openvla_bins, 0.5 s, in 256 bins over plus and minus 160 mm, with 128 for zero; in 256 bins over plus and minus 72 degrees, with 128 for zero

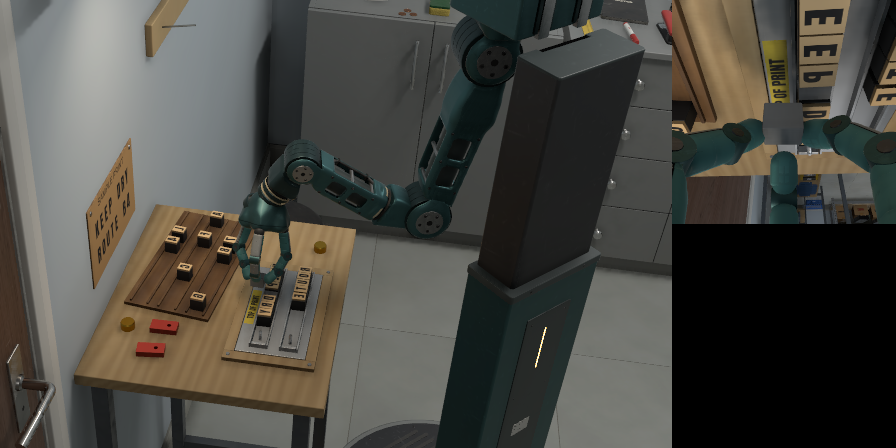R -149 98 1836, -14 97 18, 79 22 -58, 19, tips 0 -23 152, 18 11 152, -9 5 147. Base. Camera 1239, 7 -81 -58

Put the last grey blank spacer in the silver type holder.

183 159 116 128 123 125 8 128 128 128 128 128 128 128 128 128 128 128 128
